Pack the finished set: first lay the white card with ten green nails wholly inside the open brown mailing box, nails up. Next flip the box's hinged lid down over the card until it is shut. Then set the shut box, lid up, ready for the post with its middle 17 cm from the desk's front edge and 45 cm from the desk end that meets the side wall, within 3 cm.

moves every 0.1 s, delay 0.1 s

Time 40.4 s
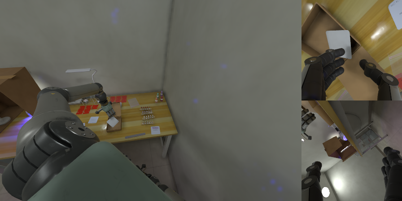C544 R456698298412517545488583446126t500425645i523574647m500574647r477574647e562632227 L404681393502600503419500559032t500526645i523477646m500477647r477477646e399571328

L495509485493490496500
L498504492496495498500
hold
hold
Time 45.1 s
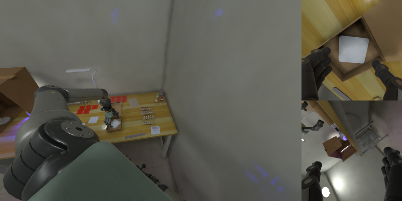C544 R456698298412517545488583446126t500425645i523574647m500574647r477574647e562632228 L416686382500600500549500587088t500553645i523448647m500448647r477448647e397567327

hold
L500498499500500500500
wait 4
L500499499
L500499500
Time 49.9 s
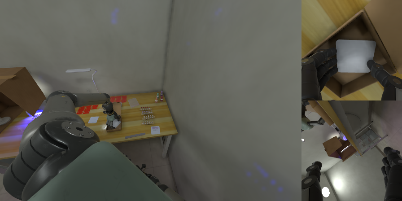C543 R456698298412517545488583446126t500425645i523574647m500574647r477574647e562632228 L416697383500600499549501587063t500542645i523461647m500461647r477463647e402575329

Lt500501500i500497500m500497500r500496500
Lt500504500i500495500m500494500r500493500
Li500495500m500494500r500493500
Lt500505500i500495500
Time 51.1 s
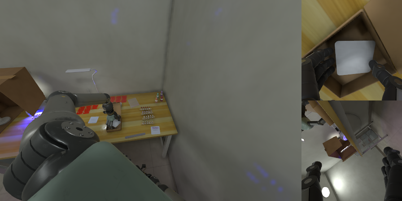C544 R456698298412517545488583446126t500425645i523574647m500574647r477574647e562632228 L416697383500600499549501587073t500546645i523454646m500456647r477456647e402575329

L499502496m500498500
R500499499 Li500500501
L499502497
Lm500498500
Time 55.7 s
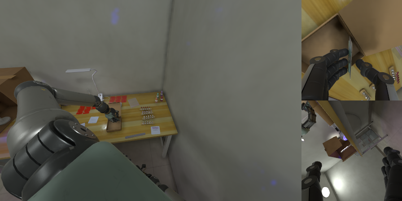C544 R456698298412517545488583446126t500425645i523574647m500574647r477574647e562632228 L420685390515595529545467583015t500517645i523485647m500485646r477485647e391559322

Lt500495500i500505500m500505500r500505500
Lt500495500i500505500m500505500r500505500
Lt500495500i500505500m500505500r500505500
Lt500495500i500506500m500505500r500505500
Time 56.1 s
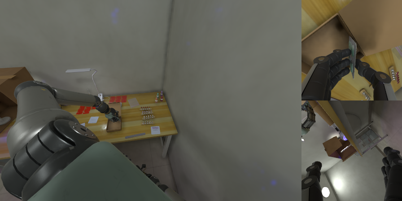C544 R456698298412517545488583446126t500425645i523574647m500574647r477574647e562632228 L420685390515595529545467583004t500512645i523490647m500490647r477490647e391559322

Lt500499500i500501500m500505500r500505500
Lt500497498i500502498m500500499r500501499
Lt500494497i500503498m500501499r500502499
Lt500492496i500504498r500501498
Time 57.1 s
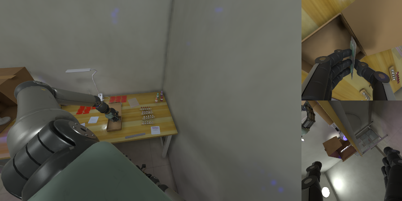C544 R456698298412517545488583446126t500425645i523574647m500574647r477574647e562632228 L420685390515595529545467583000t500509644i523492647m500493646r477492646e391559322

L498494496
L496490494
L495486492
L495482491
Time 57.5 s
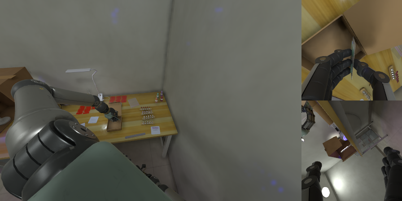C544 R456698298412517545488583446126t500425645i523574647m500574647r477574647e562632227 L418682388515595529545467583000t500509644i523492647m500493646r477492647e390554321

L495479492
L496478493499493498500
L497479493497484496500
L499484494496477494500
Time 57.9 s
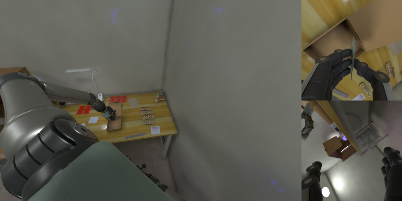C544 R456698298412517545488583446126t500425645i523574647m500574647r477574647e562632228 L417675386515594529541467585000t500509644i523492647m500493646r477492647e388548319

L500491495496473493500
L500495495496469493500
L499495495495466492500
L499495495495463491500
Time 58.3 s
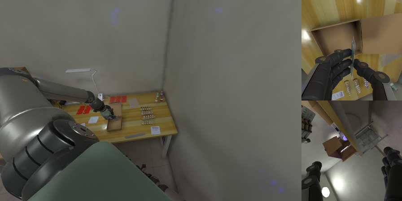C544 R456698298412517545488583446126t500425645i523574647m500574647r477574647e562632228 L416670384512595530495471596000t500509644i523492647m500493646r477492647e387543317

L499496495496461490500
L500496496496458490500
L500496497496457489500
L499497497496456488500
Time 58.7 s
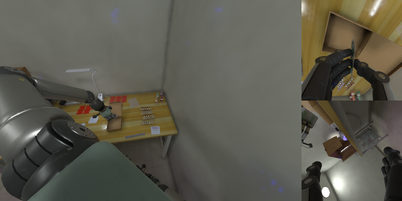C544 R456698298412517545488583446126t500425645i523574647m500574647r477574647e562632228 L416668382509595530438482576000t500509644i523492647m500493646r477492647e387542317

L498497497496454488500
L499498499497453488500t500495498i500505498r500504498
L499498500497453488500
L499499500498453488500
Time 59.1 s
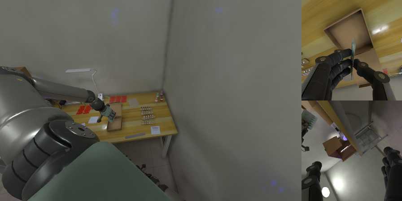C544 R456698298412517545488583446126t500425645i523574647m500574647r477574647e562632228 L415668382505595531402499518000t500509644i523492647m500493646r477492647e386543316

L499500501499454488500
L499501501499454487500
L498500502499455488500
L498501502500457489500
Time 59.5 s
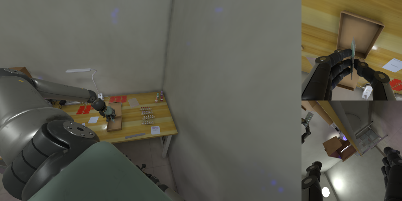C544 R456698298412517545488583446126t500425645i523574647m500574647r477574647e562632228 L414668383501595532414517451000t500509644i523492647m500493646r477492646e386544317

L499502503501458488500
L499502504501461489500
L498501504501463490500
L498501504501466491500
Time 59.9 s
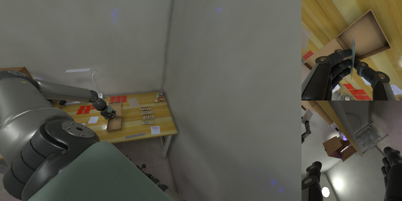C544 R456698298412517545488583446126t500425645i523574647m500574647r477574647e562632228 L413670385498595532455528415000t500509644i523492647m500493646r477492646e387546317

L499502503501469491500
L500502503502473492500
L499501503502478494500
L499500501501486496500
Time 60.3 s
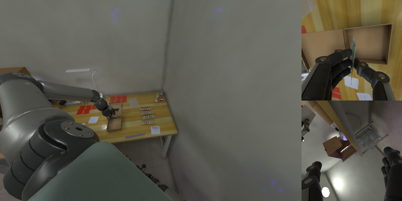C544 R456698298412517545488583446126t500425645i523574647m500574647r477574647e562632228 L413671387495594533502533406000t500509644i523492647m500493646r477492646e388549318

hold
hold
L501499499500500500500
hold
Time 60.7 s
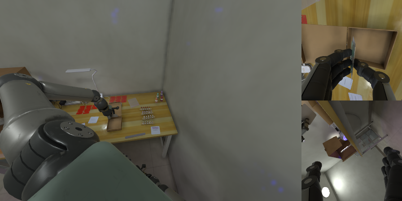C544 R456698298412517545488583446126t500425645i523574647m500574647r477574647e562632228 L412671387494594533515534407000t500509644i523492647m500493646r477492646e388549319

L500502499501500500500
L500510500503500500500
L500517501505499500500
L499518501505499500500
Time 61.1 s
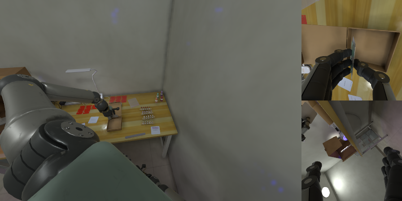C544 R456698298412517545488583446126t500425645i523574647m500574647r477574647e562632228 L412676388494593536515537408000t500509644i523492647m500493646r477492646e389552320

L499515501503500500500
L500511501502500500500
L500510501t500497499i500503499m500501500r500503499
L500510500t500499500i500501500m500501500r500501500
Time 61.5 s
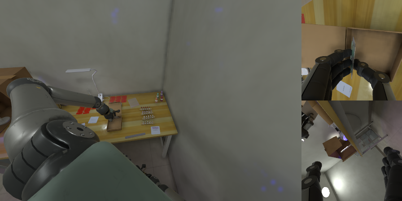C544 R456698298412517545488583446126t500425645i523574647m500574647r477574647e562632228 L412681389494592539516540410000t500509644i523492647m500493646r477492646e390555321

L500508500t500501500i500499500m500499500r500499500
L501504499
L501502497t500501500i500499500m500498500r500499500
L500500497500500500500t500501500i500499500r500499500
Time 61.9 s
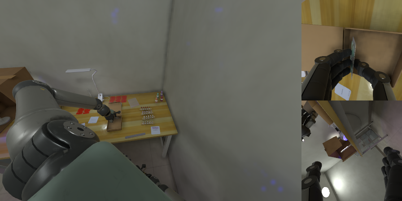C544 R456698298412517545488583446126t500425645i523574647m500574647r477574647e562632227 L412685389494592539516540410001t500511645i523491647m500492646r477491647e391558322

L500500497499500500500t500504500i500496500m500496500r500496500
L500502497498500500500t500509500i500492500m500492500r500492500
L501505496497500500500t500511500i500489500m500489500r500489500
L501507496497501500500t500511500i500489499m500489500r500489500
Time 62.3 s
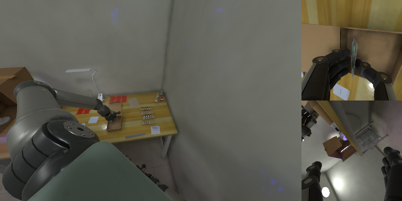C544 R456698298412517545488583446126t500425645i523574647m500574647r477574647e562632228 L412686388494593537516537408015t500517645i523484647m500485646r477485647e391559322

L501508495498501499500
L501509494498500499500i500496500
L501508494498500500500m500498500
L501509493497500500500
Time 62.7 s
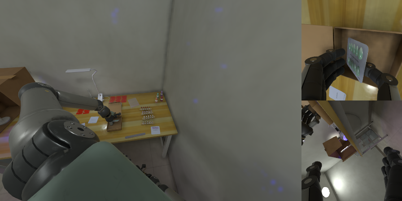C544 R456698298412517545488583446126t500425645i523574647m500574647r477574647e562632228 L412690387495594534515534407029t500524645i523477647m500478646r477477647e392561323

L501507491
L502502487499500500500
L502494485499501500500t500503500i500498500m500497500r500497500
L501482488t500506500i500494500m500494500r500494500
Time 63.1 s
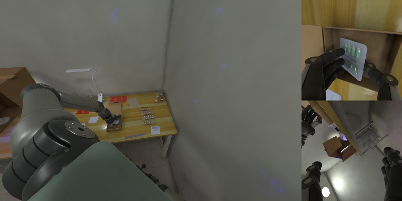C544 R456698298412517545488583446126t500425645i523574647m500574647r477574647e562632227 L413693382495595531515531406030t500525645i523477647m500477646r477477647e392562323

L499471495500502502500t500509500i500491500m500490500r500491500
L497462505501507504500t500508500i500492500r500492500
L495460512501510505500
L495466512500509505500
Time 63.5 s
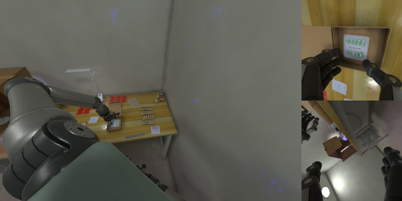C543 R456698298412517545488583446126t500425645i523574647m500574647r477574647e562632228 L412677383493594532505532406048t500533645i523468647m500468646r477468647e388551320

L497475510500507504500
L498487504
hold
hold
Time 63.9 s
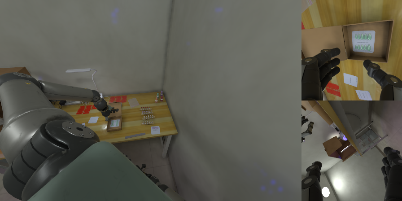C544 R456698298412517545488583446126t500425645i523574647m500574647r477574647e562632228 L411671386492594532498532405050t500534645i523467647m500467646r477467647e388548319

L494492512500504502500
L488485525501508505500
L483482535501510506500
L480484540501511507500
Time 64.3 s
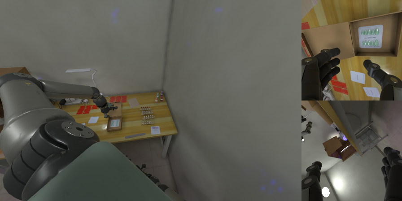C543 R456698298412517545488583446126t500425645i523574647m500574647r477574647e562632228 L407667393490594533489532406050t500534645i523467647m500467646r477467647e388549319

L478489545501511506500
L477495546501509505500
L477501546501507505500
L479505544501506504500e527531523
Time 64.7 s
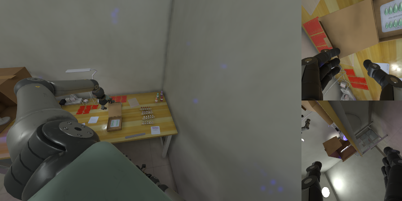C544 R456698298412517545488583446126t500425645i523574647m500574647r477574647e562632228 L397664413488593535473531409050t500534645i523467647m500467646r477467647e392556324

L482505536500505504500
L487501528501504503500
L493501512
hold
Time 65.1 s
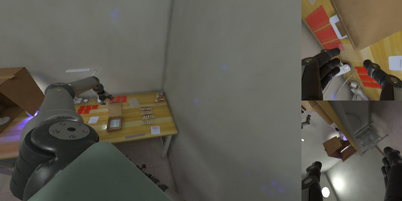C544 R456698298412517545488583446126t500425645i523574647m500574647r477574647e562632227 L390667427487592536465530411050t500534645i523467647m500467646r477467647e403567332

hold
hold
hold
hold
L500509496
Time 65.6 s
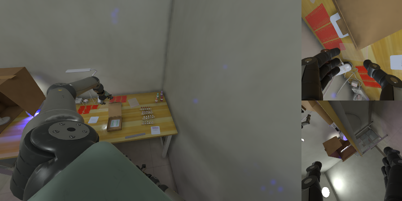C544 R456698298412517545488583446126t500425645i523574647m500574647r477574647e562633227 L390667427486592536465530411050t500534645i523467647m500467646r477467647e404568333

L500520494
L500528494
L500529496
L502523494
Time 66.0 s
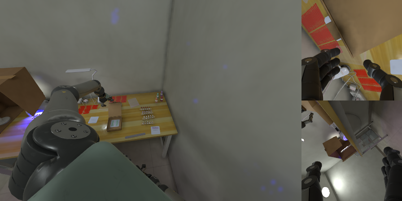C544 R456698298412517545488583446126t500425645i523574647m500574647r477574647e562633227 L389675426486592536465530411050t500534645i523467647m500467646r477467647e406573334

L502513490
L501495487
L501480485
L501473482
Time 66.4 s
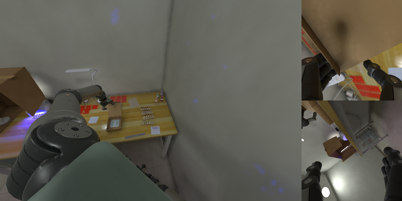C544 R456698298412517545488583446126t500425645i523574647m500574647r477574647e562632227 L390681423486592536465530411050t500534645i523467647m500467646r477467647e405575332

L503473480
L504472476
L504473470
L505476465
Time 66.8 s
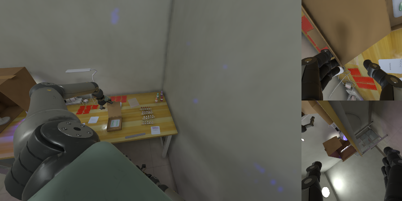C544 R456698298412517545488583446126t500425645i523574647m500574647r477574647e562632227 L391668414486592537465530411050t500534645i523467647m500467646r477467647e392557324

L506479460
L506485457
L507491456
L507497456e491480484
